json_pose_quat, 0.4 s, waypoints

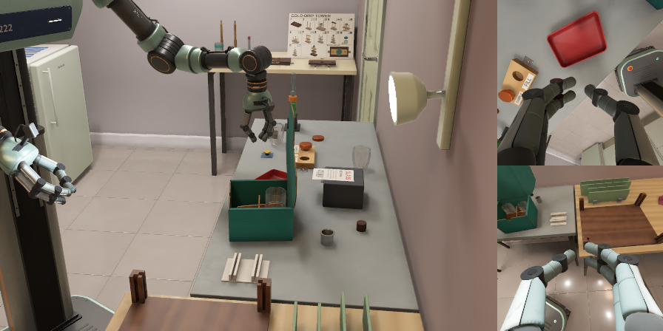R 498 -220 1043, 70 37 -62, 47 -88 0, 13, tips 0 -16 145, 12 15 146, -12 15 147. L 474 467 945, -1 5 -100, -44 -90 -4, 12, tips 0 15 145, 12 -14 147, -12 -14 147. Base. Camera 1393 -782 1521, -56 73 -40, 80 60 -1
{"right": {"position": [0.498, -0.220, 1.043], "rotation": [0.106, -0.873, -0.216, -0.425], "gripper": 0.013, "thumb": [0.000, -0.016, 0.145], "index": [0.012, 0.015, 0.146], "middle": [-0.012, 0.015, 0.147]}, "left": {"position": [0.474, 0.467, 0.945], "rotation": [0.024, -0.974, 0.224, 0.011], "gripper": 0.012, "thumb": [0.000, 0.015, 0.145], "index": [0.012, -0.014, 0.147], "middle": [-0.012, -0.014, 0.147]}, "base": [0.000, 0.000, 0.000]}

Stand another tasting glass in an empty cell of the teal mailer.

{"right": {"position": [0.498, -0.220, 1.042], "rotation": [0.106, -0.872, -0.216, -0.425], "thumb": [0.000, -0.015, 0.146], "index": [0.012, 0.015, 0.147]}, "left": {"position": [0.407, 0.600, 0.940], "rotation": [0.024, -0.948, 0.314, 0.048]}}
